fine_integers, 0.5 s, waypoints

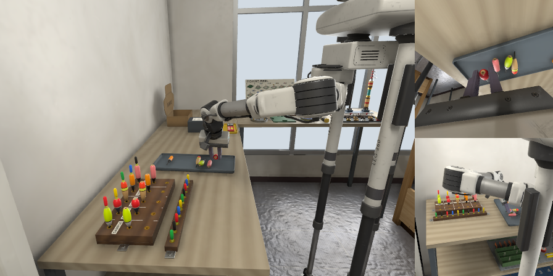R 648 -36 70, -5 -39 -92, 98 -18 2, 21. Base. Camera 657 866 457, 2 -95 -32, -100 -2 -2
64762,-3619,7047,21883,18068,-4263,2089,0,0,0

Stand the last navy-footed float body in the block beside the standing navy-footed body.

73263,11200,11767,26154,17678,3212,1659,-24,11,0
